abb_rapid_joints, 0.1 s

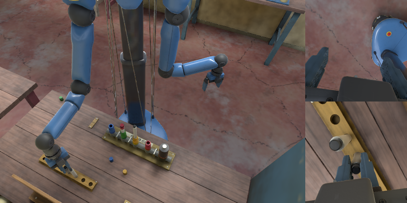R joints 22 21 72 13 -85 -62, 575 -358 76, 20 17 -96, 64 -77 0, 17. L joints 85 -9 122 0 -113 -70, 105 500 142, 0 0 -100, 26 -97 0, 94. Torso joints 835. Base. Camera 981 23 1135, -61 7 -79, 7 100 3
T_ROB_R: MoveAbsJ [21.8,21.1,71.7,13.3,-85.4,-61.9], vmax, fine, tool0;
T_ROB_R: g_MoveTo 17.3;
T_ROB_L: MoveAbsJ [85.0,-9.3,122.4,0.2,-112.9,-69.8], vmax, fine, tool0;
T_ROB_L: g_MoveTo 94.0;
Set_torso [834.7];
Set_base [0.0,0.0,0.0];

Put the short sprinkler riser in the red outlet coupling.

T_ROB_R: MoveAbsJ [21.9,21.1,72.0,13.3,-85.7,-61.9], vmax, fine, tool0;
T_ROB_R: g_MoveTo 0.0;
Set_base [0.0,0.1,0.0];
